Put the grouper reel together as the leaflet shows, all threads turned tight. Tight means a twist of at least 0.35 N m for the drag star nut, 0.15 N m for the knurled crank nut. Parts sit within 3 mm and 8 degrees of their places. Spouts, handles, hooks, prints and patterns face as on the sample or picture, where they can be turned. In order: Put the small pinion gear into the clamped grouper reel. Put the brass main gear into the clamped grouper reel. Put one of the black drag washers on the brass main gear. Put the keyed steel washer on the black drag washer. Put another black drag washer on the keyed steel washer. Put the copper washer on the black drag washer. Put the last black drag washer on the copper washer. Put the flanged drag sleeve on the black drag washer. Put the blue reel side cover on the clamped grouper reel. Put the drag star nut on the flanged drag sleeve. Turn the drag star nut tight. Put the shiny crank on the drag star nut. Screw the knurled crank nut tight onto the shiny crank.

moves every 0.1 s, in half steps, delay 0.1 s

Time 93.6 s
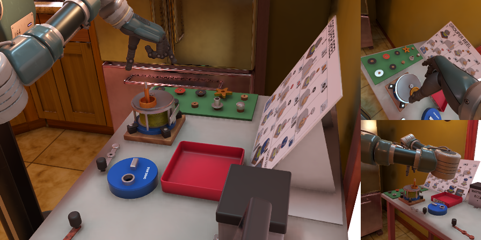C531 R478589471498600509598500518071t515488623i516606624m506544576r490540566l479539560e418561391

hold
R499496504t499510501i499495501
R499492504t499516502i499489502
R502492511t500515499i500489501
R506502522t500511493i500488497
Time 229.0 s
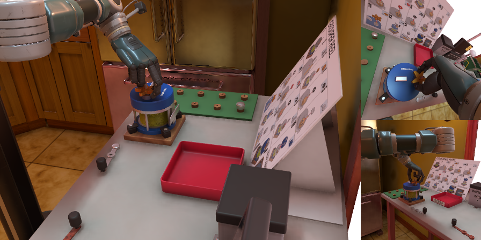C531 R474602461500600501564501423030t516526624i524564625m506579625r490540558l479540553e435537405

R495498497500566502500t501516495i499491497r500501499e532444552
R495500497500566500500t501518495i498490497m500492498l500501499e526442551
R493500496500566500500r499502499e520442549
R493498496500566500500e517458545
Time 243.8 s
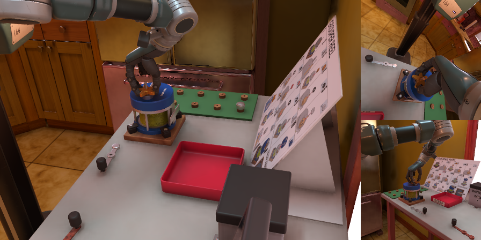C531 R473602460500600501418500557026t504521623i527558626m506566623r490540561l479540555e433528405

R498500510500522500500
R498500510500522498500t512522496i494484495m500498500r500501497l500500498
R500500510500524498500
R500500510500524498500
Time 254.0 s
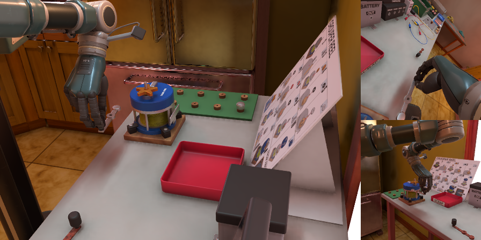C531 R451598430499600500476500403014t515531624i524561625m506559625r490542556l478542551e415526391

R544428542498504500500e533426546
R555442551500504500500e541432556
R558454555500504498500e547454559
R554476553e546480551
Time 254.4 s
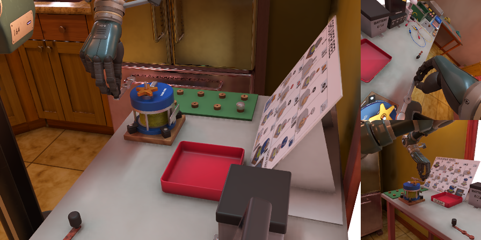C531 R462585440500600499473499404014t515531624i523561625m506559625r490543556l478542551e424513403

R544496542500502500500e542496542
R529512529
R515518516
R503516507500500498500t501515495i499492497m500494497
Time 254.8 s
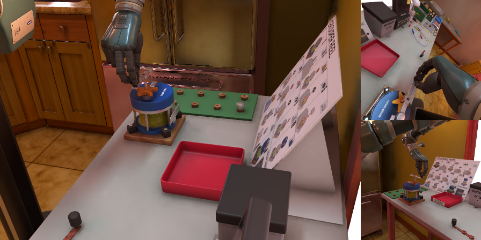C531 R470587446499600499472499404014t515531624i523561625m506559625r490543556l478542551e431513410

R499508504t501512497i499493498m500495498
R497504503
hold
hold
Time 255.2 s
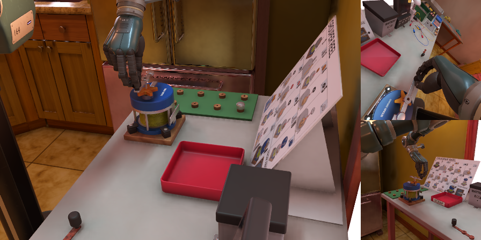C531 R470588446500600500472500404014t515530624i524560626m506559625r490543556l478542551e432514410

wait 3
R499500504500498500500
hold
R499500506500496500500
R499500506
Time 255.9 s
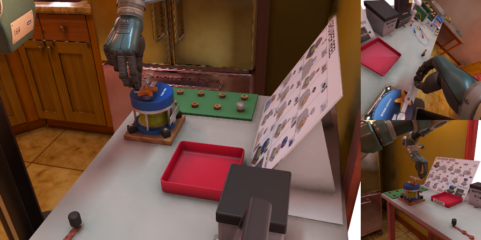C531 R470588447500600500474500404014t515530624i524560626m506559625r490543556l478542551e432514410

R497502503
R498504502
hold
R497502503
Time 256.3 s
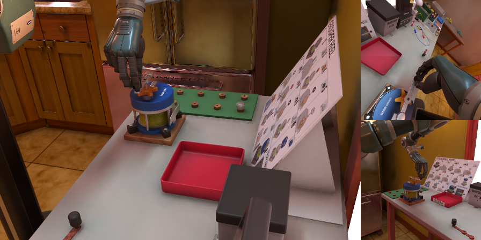C531 R470589447500600500474500403014t515530624i524560626m506559625r490543556l478542551e432514410

R498500502
R498500502
R500500502
R500502502
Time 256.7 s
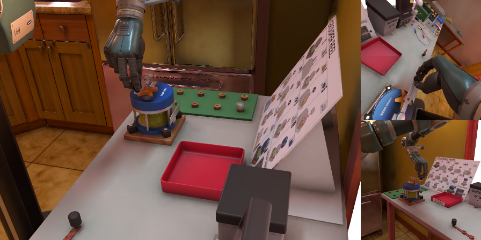C531 R470590447500600500474500403014t515530624i524560626m506559625r490543556l478542551e432514410

R499502504
hold
R497500503
R498502502
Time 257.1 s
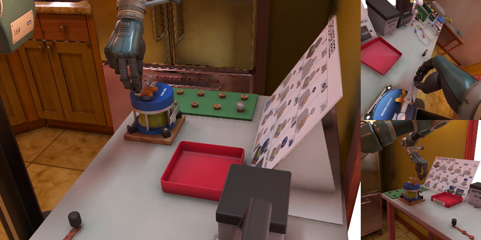C531 R470590447500600500474500403014t515530624i524561626m506559625r490543556l478542551e432515410

R498504502
R498506502
R498508502
R498510502
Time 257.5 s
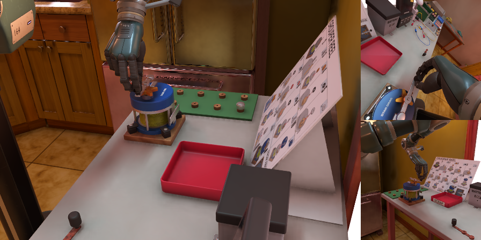C531 R470592447500600500474500403014t515530624i524560626m506559625r490543556l478542551e433516410

R497508503
R497506503
R497504503
R500502502
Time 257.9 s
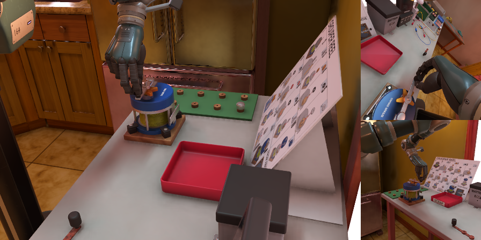C531 R470593447500600500474500403014t515530624i524561626m506559625r490543556l478542551e433516410

R500500502
hold
hold
Rt500506499i500497499m500498499
R497496503t500499500i500499500m500499500
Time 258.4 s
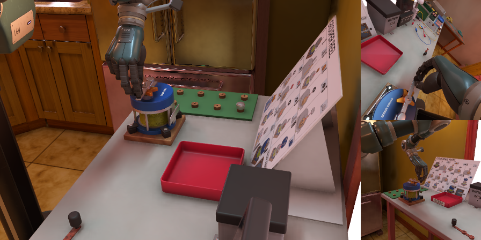C531 R470594447500600500474500403015t515530625i524561626m506559625r490543556l478542551e433516410

R497492503i500501500m500501500
R499488504t500499500i500502500m500502500
R503476505500498500500t500499500i500503500m500503500
R512468509500494500500t500498500i500503500m500503500
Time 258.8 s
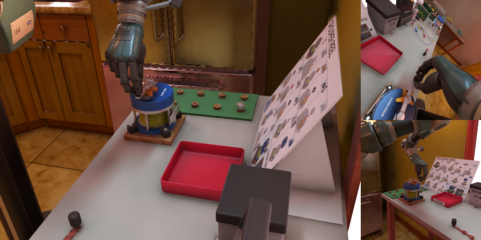C531 R470591447500600500475500403019t515528625i524563626m506562626r490543556l478542551e433515410

R534472522500486500500t500492500i500508500m500509500r500500503l500498502
R556484535498478500500t500494500i500508500m500509500r500499504l501497503
R578504547498470500500r500498507l501498505e540500554
R589524552500464500500
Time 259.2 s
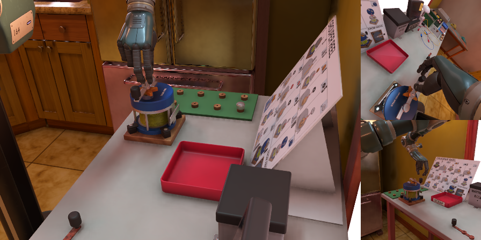C531 R482588453500600499489499401034t515522625i524571626m506571626r490541560l479539554e438514418

R591538552500462500500r500500504l500500503
R589544552500462498500r500500502
R587548552500462498500r500500502l500500502
R587552552500462498500
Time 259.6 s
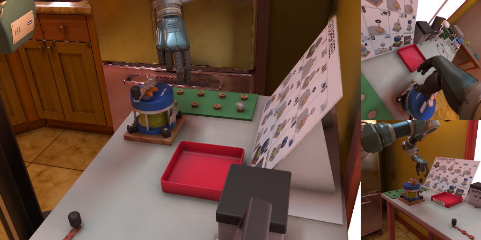C531 R501597464499600500517500401035t515522625i524572626m506571626r490541564l478539558e447520430

R586558549500462498500r500500502l500500502
R584560549500462498500
R584562549500462498500e529570547
R580564546500462498500
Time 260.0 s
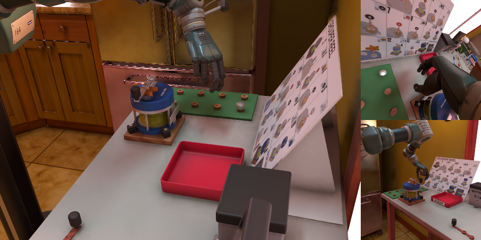C531 R519609474499600500543500410035t515522625i524572626m506571626r490541566l478539559e454531441

R573566542500464498500
R567562539501468496500
R552556532501474496500
R538548523500482498500
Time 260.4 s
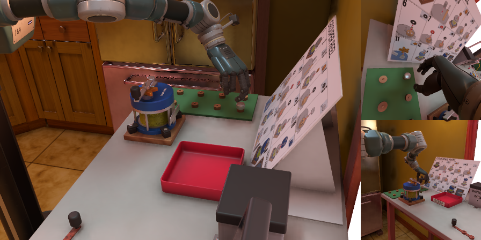C531 R534622482499600500562500422035t515522625i524572626m506571626r490541566l478539559e458544452

R520538512
R507530506
R500518502
R498510502
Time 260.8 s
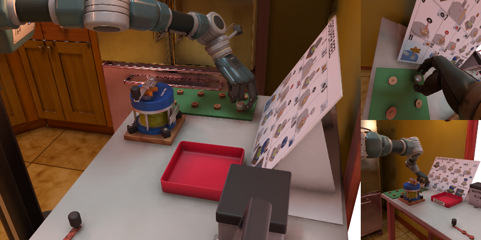C531 R537629483499600500565501424035t515522625i524572626m506571626r490541566l478539559e458549455

hold
hold
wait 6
R498498500
hold
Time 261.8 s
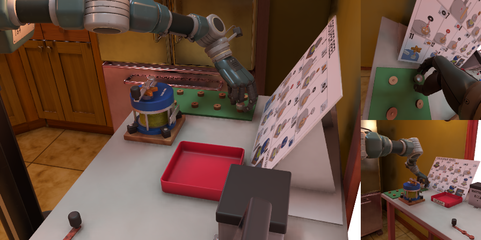C531 R537630483500600500565500424035t515522625i524572626m506571626r490541566l478539559e458549455

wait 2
Rt500506500i500493500m500494500
R499498504
Rt500506500i500493500m500494500
R500500502t500506500i500493500m500494500
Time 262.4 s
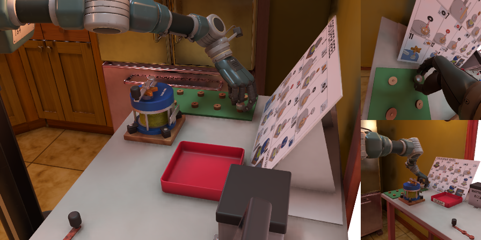C531 R537629483500600500565500424025t515526625i524566626m506566626r490541566l478539559e458549456

Rt500506500i500493500m500494500
Rt500501499i500493499m500494499
Rt501505499i499496499m500498499
Rt501511497i498495498m500497498r500500498l501500499
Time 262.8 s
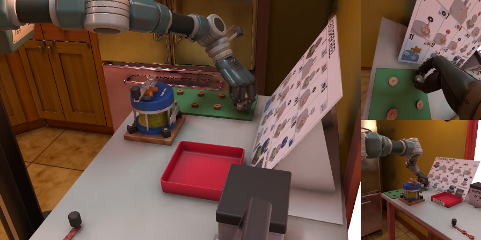C531 R537630483500600500565500424019t514527625i525561626m506561626r490541566l478539559e458550456

Rt502518495i498494497m500495497r500500497l501500497
Rt502518495i499492497m500494497
Rr500500497l501500497
Rr500500497l501501497
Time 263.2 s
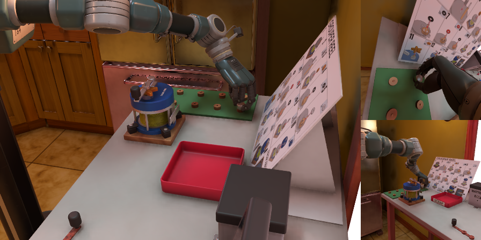C531 R537630483500600500565500424017t515529625i524561626m506562625r490541563l479539557e458550456

hold
Rr500500497l500500498
R498496502l500500498
R498492502r499500497l500500498
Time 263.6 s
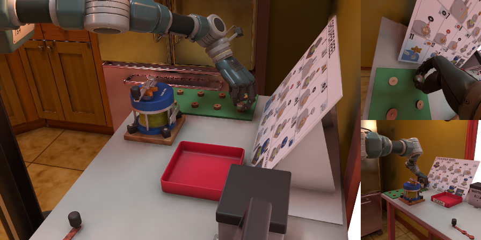C531 R537630483500600500565500424017t515529625i525561626m506562625r491541560l479540554e458549456

R498486502
R490474500500498500500
R480464496500496500500r500501498l500501499
R464456488498492500500
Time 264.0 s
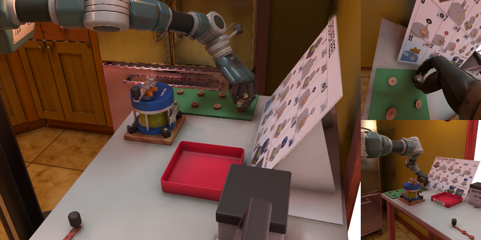C531 R536626483500600500566500425017t515529625i525561626m506562625r490540558l479540552e458545452

R447450482498486500500
R429444477500482500500
R418442474500478500500r500502499l500501500
R410442470500476500500
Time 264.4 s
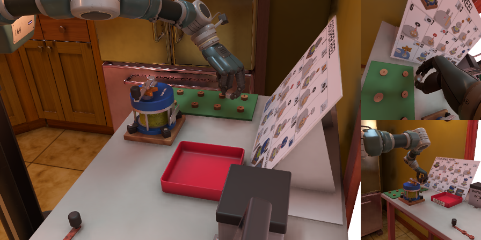C531 R525615478501600500573499432017t515529625i525561626m506562625r490541557l478541551e453532436

R408444470500476502500
R408446472500476502500
R408448472500476502500
R406450470500476502500
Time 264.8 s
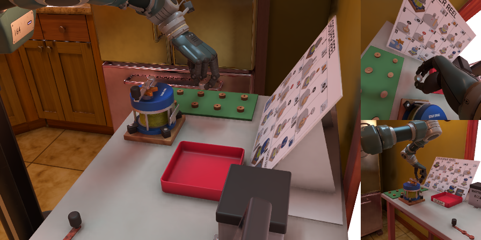C531 R506604472501600500584499446017t515530625i525561626m506562625r490543556l478542551e442522418

R406452470500476502500
R408456470500478502500
R412462473500480502500e426482435
R423472475500482502500e434490447
